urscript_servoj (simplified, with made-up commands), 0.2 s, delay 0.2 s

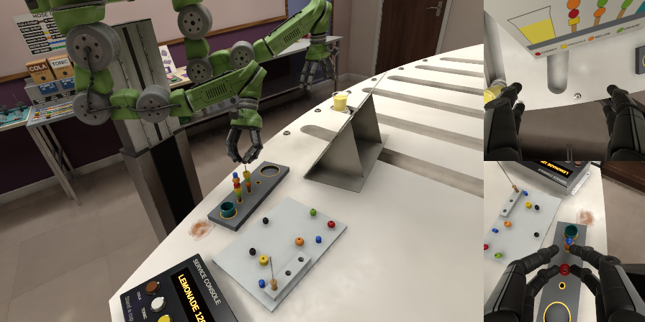R joints -42 -22 90 34 76 162 -52, 414 -54 159, 10 -54 -84, -98 -19 0, 14, tips 19 -15 146, 18 15 146, -18 16 147, -18 -16 146. L joints 34 -6 93 31 74 -164 114, 448 443 241, 0 0 -100, -28 -96 0, 126, tips 18 74 147, 18 -74 147, -18 -74 147, -18 74 147. Torso joints 836. Base. Camera 881 -604 595, -55 65 -52, 80 58 -14
right: servoj([-0.7361, -0.3826, 1.5765, 0.6020, 1.3260, 2.8213, -0.9147])
right: rq_move(226)
right: set_thumb([0.019, -0.015, 0.146])
right: set_index([0.018, 0.015, 0.146])
right: set_middle([-0.018, 0.016, 0.147])
right: set_ring([-0.018, -0.016, 0.146])
left: servoj([0.5879, -0.1034, 1.6222, 0.5441, 1.2899, -2.8552, 1.9900])
left: rq_move(0)
left: set_thumb([0.018, 0.074, 0.147])
left: set_index([0.018, -0.074, 0.147])
left: set_middle([-0.018, -0.074, 0.147])
left: set_ring([-0.018, 0.074, 0.147])
set_torso([0.836])
set_base([0.000, 0.000, 0.0000])

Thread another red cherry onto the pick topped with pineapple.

right: servoj([-0.7350, -0.3628, 1.4577, 0.6873, 1.3772, 2.7726, -0.8612])
right: set_middle([-0.018, 0.009, 0.145])
right: set_ring([-0.018, -0.009, 0.145])
left: servoj([0.5881, -0.1018, 1.6206, 0.5433, 1.2901, -2.8550, 1.9896])
set_base([0.000, 0.000, -0.0003])
